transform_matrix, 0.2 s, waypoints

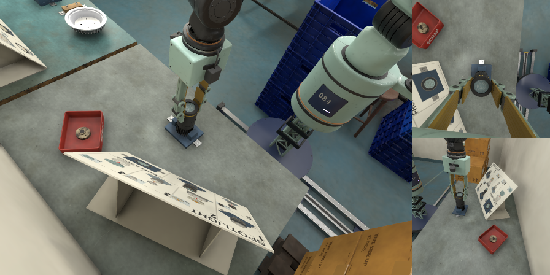R 706 -310 131, 0 0 -100, -99 11 0, 57. Base. Camera 1058 -59 678, -49 -23 -84, -66 73 19
matrix: -0.107 -0.994 -0.001 0.706 -0.994 0.107 -0.002 -0.310 0.003 0.001 -1.000 0.131; gripper: 0.057
base: 0.000 0.000 0.000

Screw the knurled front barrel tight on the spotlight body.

matrix: -0.713 -0.702 -0.003 0.706 -0.702 0.713 -0.001 -0.310 0.003 0.001 -1.000 0.131; gripper: 0.048
